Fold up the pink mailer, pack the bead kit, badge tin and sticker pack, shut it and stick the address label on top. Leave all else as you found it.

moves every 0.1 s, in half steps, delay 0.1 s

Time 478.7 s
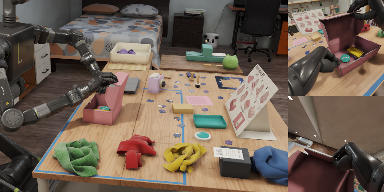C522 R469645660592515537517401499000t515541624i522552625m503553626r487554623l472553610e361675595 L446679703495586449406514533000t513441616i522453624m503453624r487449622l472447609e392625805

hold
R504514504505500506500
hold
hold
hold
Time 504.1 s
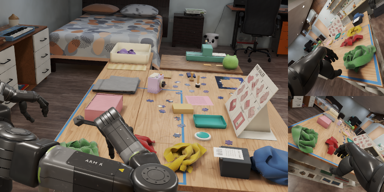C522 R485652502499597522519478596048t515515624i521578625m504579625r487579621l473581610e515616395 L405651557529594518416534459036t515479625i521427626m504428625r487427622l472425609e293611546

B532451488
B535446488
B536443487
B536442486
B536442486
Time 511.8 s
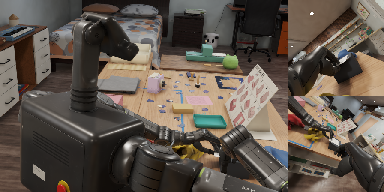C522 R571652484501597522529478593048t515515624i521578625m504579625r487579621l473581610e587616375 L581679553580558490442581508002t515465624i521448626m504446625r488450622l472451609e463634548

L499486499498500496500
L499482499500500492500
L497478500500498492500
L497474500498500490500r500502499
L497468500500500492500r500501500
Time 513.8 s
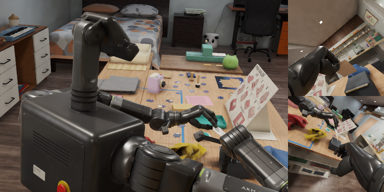C522 R571652484501597522529478593048t515515624i521578625m504579625r487579621l473581610e587616375 L575650553588547493453588504000t515461623i521450625m504449625r488453621l473451609e447628556

L472480480501480499500e460564485
L476488478501482499500e474544487
L481490480501482499500e486510498
L479494478500480500500
L475494474500472500500
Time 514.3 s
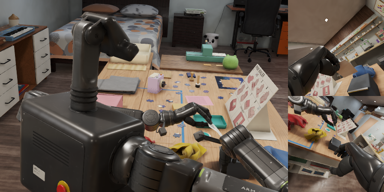C522 R571652484501597522529478593048t515515624i521578625m504579625r487579621l473581610e587616375 L569646548588546508454589495000t515461623i521450625m504449625r488453621l473451609e438640554

L469498466500464500500
L464498462501460501500
L469498463501462501500
L481498477499476501500
L493498493500492500500
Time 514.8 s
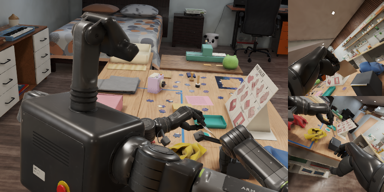C522 R571652484501597522529478593048t515515624i521578625m504579625r487579621l473581610e587616375 L561645541581547534457588482000t515461623i521450625m504449625r488453621l473451609e440638555

hold
hold
B499501500
B496505501
B490513502
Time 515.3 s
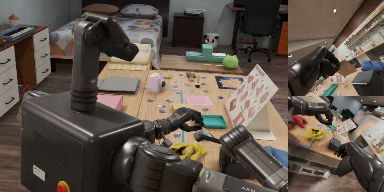C522 R571653484501597522529478593048t515515624i521578625m504579625r487579621l473581610e587616375 L560645540580547537457588480000t515461623i521450625m504449625r488453621l473451609e441639554

B483523503
B477531504
B472538505
B467544506
B463549506
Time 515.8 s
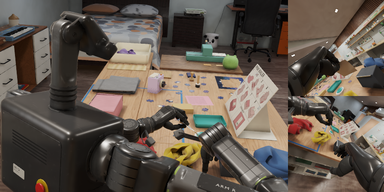C522 R554652487501597523528478594048t515515624i521578625m504579625r487579621l473581610e572616378 L543645542580547538458588480000t515461623i521450625m504449625r488453621l473451609e422639555

B460553507
B459555507
B460554507
B460553507
B463549507
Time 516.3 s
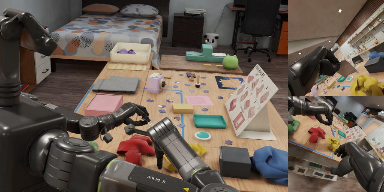C522 R518652491500597522526478594048t515515624i521578625m504579625r487579621l473581610e539616383 L505645547579547540458588479000t515461623i521450625m504449625r488453621l473451609e385639556

B466545506
Lt500494499r500501500 B470540505
B475533505
B482524504
B489515502
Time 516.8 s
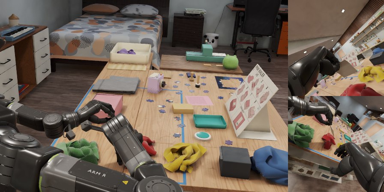C522 R489652494500597522524478595048t515515624i521578625m504579625r487579621l473581610e512616386 L474645550578547542459588478000t515461623i521450625m504448625r488453621l473451609e355639557

B495507500
B498507498
B498515494
B496527490
B493538486
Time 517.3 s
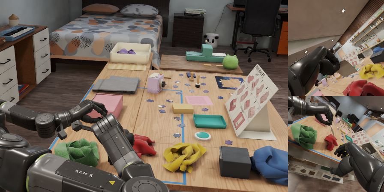C522 R483653495499597523524478595048t515515624i521578625m504579625r487579621l473581610e504616387 L469645550578547542458588478000t514461624i521450625m504448625r488454621l473451609e348639558

B491548483
B490556479
B490561477
B489565475
B489567475
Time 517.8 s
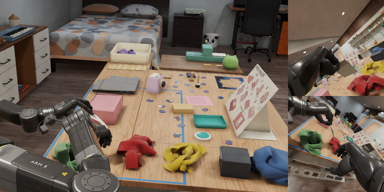C522 R462652501501597523530478593048t515515624i521578625m504579625r487579621l473581610e478616392 L452645557581547536457588481000t514461624i521450625m504448625r488454621l473451609e332639573

B489566475
B490563476
B490559478
B491553480
B492545483
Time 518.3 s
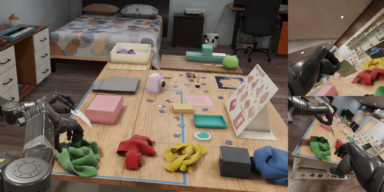C522 R438652510503597522539478590048t515515624i521578625m504579625r487579621l473581610e443616400 L432645567584547529456588485000t514461624i521450625m504448625r488454621l473451609e315639593

B494536487
B496525491
B498513495
B500506497
B504508495
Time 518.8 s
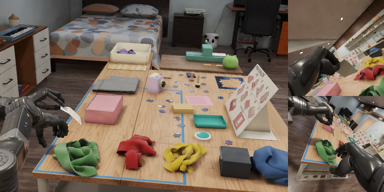C522 R425652516505597522542478588048t515515624i521578625m504579625r487579621l473581610e426616405 L422645573585547525455588487000t514461624i521450625m504448625r488454621l473451609e307639604

B509517491
B514528486
B519537481
B523544477
B526550474
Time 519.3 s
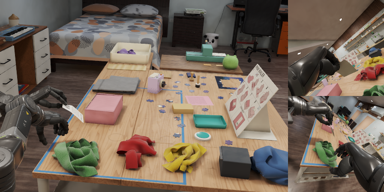C522 R424652523505597522546478586048t515515624i521578625m504579625r487579621l473581610e420616414 L423645580586547522455588489000t514461624i521450625m504448625r488454621l473451609e308639616

B528555471
B531559469
B532561468
B533561468
B532559469
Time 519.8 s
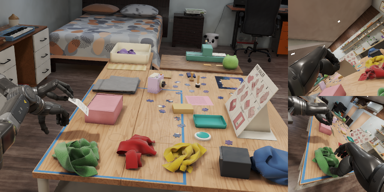C522 R421652543507597521555478581048t515515624i521578625m504579625r487579621l473581610e405616434 L427645600588547513454588494000t514461624i521450625m504448625r488454621l473451609e316639648

B531558469
B528554471
B525549474
B522542479
B518534483
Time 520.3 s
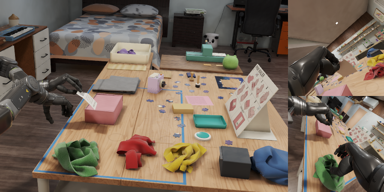C522 R421653562509597520563478575048t515515624i521578625m504579625r487579621l473581610e393616457 L432645618588547504453588498000t514461624i521450625m504448625r488454621l473451609e328639679

Lt500493498i500506498m500502500 B512524487
B507514492
B503507496
Lm501504499 B504507498
B509516496
